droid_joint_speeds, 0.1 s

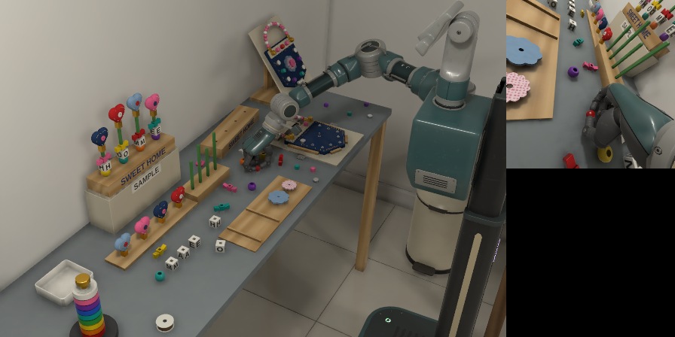R joints 89 34 -109 87 92 -33 -4, 595 -13 0, 0 0 -100, 55 83 0, 4, tips 18 33 106, 18 60 107, 6 43 71, -10 40 63, -21 39 56. Torso joints 617. Base. Camera -147 1460 1155, 38 -73 -57, -89 -46 0

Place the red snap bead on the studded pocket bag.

[0.00, 0.00, 0.00, 0.00, 0.00, 0.00, 0.00, 1.00, 0.000, -0.017, 0.002, -0.007, 0.012, 0.014, 0.000, 0.000, -0.009, 0.000, 0.000, 0.000, 0.000, 0.000, 0.000, 0.000, 0.000, 0.000, 0.00]
